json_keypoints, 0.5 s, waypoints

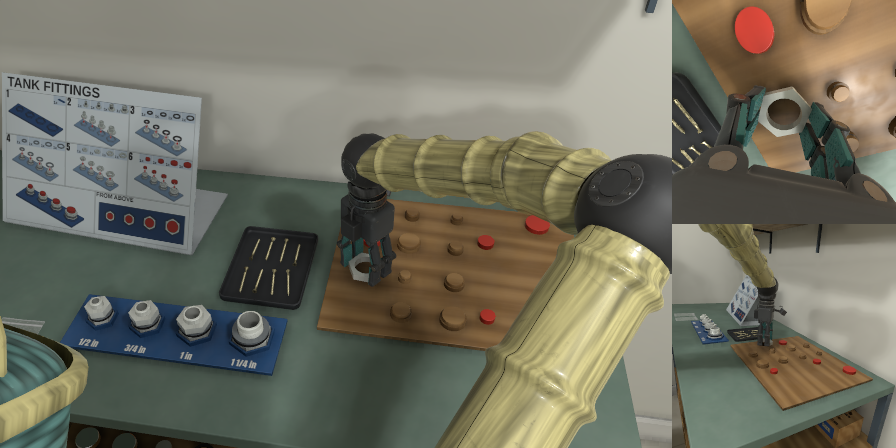R 765 -194 41, 0 0 -100, -61 -79 0, 58. Base. Camera -39 -262 869, 73 11 -67, 14 -99 -1
{"arm": {"points": [764.8, -193.9, 160.9, 788.8, -163.4, 41.0, 741.5, -224.8, 40.9]}, "base": [0.0, 0.0, 0.000]}

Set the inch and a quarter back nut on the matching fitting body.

{"arm": {"points": [708.3, -137.5, 205.8, 724.4, -105.4, 85.7, 693.1, -171.0, 85.9]}, "base": [0.5, 0.0, 0.000]}
